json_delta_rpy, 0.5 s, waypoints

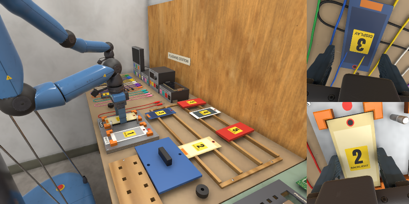R 421 -133 21, 6 -1 -100, -13 -99 0, 65. L 591 480 24, 0 0 -100, 11 -99 0, 78. Base. Camera 196 -800 405, 46 78 -42, 85 -52 -2

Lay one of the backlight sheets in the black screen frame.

{"right": {"position": {"x": -0.5, "y": 0.5, "z": -3.1}, "rotation": {"roll": 0.1, "pitch": -0.1, "yaw": -0.5}, "grip": 0.81}, "left": {"position": {"x": 0.0, "y": -0.1, "z": 0.0}}}
